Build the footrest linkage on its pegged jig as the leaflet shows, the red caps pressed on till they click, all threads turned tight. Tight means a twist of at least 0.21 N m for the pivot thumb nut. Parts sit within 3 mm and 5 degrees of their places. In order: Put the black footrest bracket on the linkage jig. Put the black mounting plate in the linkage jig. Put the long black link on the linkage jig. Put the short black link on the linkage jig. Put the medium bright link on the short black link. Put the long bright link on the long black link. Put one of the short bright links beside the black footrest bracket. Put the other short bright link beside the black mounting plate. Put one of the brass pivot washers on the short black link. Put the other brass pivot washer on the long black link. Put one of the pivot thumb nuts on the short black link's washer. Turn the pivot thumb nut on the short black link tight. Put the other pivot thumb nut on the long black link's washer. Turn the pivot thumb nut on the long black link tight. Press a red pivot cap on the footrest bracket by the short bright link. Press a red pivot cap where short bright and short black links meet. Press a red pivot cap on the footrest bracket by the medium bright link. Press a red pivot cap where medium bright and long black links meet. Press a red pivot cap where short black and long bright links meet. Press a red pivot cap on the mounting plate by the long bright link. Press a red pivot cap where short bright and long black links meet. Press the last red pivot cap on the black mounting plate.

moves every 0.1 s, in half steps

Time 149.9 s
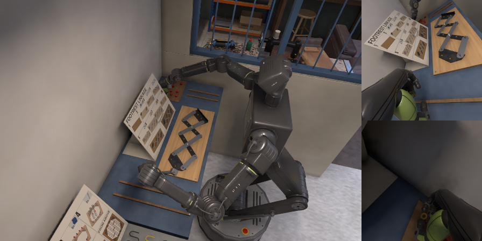C545 R477785594500600500404500527007t517531607i518562608m506544574r490540566l478539559e573714590 L474755412500600500516500401018t517476606i517430608m506457574r490460566l479461560e538742371

Rt500502500i500495500
Ri500495500
Rt500503500i500495500
Rt500503500i500495501
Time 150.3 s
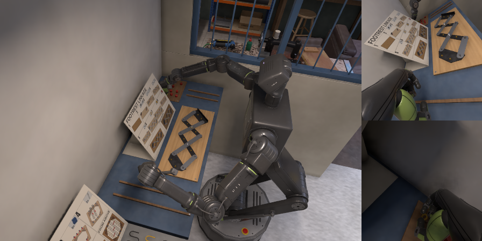C545 R477785594500600500404500527002t517534607i518557608m506544574r490540566l478539559e573714590 L474755412500600500516500401018t517476606i517430608m506457574r490460566l479461560e538742371

Rt500503500i500495501
Rt500503500i500495500
Rt500503500
Rt500503500
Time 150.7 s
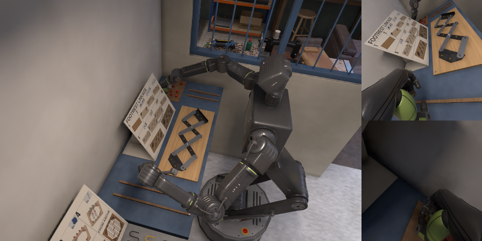C545 R477785594500600500404500527000t517537607i519552608m506544574r490540566l478539559e573714590 L474755412500600500516500401018t517476606i517430608m506457574r490460566l479461560e538742371

Rt500504500i500499500
Rt500505500
Rt500501499i500498499
Rt501503497i501495498m500500498r500500498l501500498
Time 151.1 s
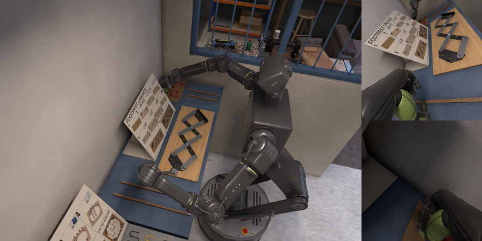C545 R477785594500600500404500527000t517540607i519552608m506544574r490540566l478539559e573714590 L475755412500600500516500401018t517476606i517430608m506457574r490460566l479461560e538742371

Rt501503497m500500497r500500497
R503498497m500500497l501500497
R506496496m500500497r500500497
R506496494m500500497r500500497l500500498
